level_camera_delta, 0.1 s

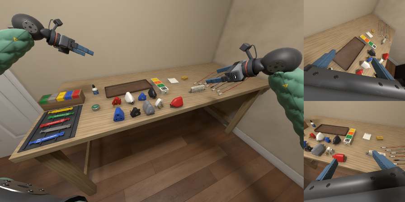R 321 201 496, -49 51 71, 72 -23 66, 106. L -373 120 627, 58 57 58, 77 -16 -62, 110. Camera 430, 0 59 81, 100 0 0

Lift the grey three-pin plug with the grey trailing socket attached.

R455514490484499504497 L500500501500500500500
